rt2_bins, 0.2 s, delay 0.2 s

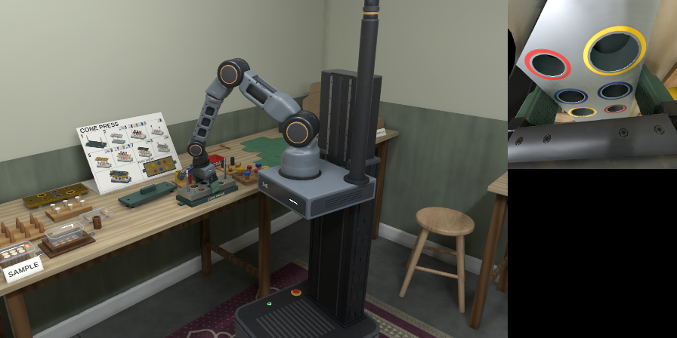R 272 -348 42, -22 -4 -97, 21 -98 0, 92. Base. Camera 973 1133 733, -50 -79 -35, -85 53 -1

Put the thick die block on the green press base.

0 128 128 128 127 129 128 33 128 128 128
